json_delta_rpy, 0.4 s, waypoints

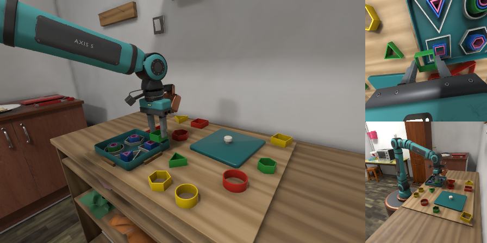R 646 -57 91, 1 -1 -100, -12 99 -2, 45. Base. Camera 304 -543 340, 65 68 -34, 71 -70 -5

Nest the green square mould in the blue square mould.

{"arm": {"position": {"x": -8.9, "y": 42.8, "z": -12.4}, "rotation": {"roll": 0.5, "pitch": 0.1, "yaw": -0.5}, "grip": 0.38}}
